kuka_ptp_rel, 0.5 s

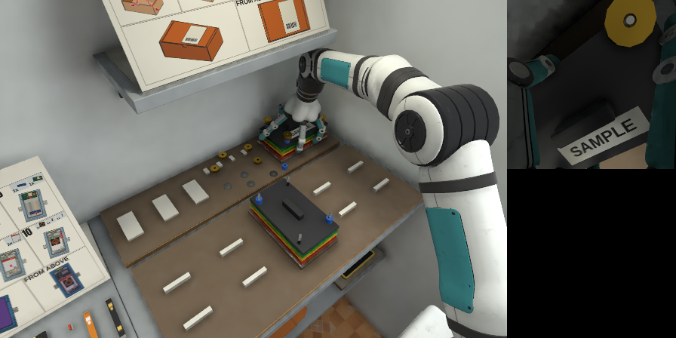R joints 22 40 69 4 61 156, 714 -249 57, 19 -1 -98, -98 0 -19, 118, tips 0 -69 146, 108 -35 134, 35 55 147, -35 55 146, -109 -35 133. Torso joints 534. Base. Camera 186 309 648, 57 -42 -70, -60 -80 -1

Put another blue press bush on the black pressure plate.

PTP_REL {A1 0.95, A2 -0.68, A3 0.30, A4 0.78, A5 0.40, A6 -1.70}
GRIP(102.4)
SET_index({index_x -1.2, index_y 0.4, index_z 1.1})
SET_middle({middle_x 4.5, middle_y -2.0, middle_z 0.7})
SET_ring({ring_x -3.4, ring_y -1.8, ring_z -0.1})
SET_little({little_x 1.3, little_y 0.8, little_z 1.0})
SET_base({forward 0.0, left 0.1, turn_left 0.05})
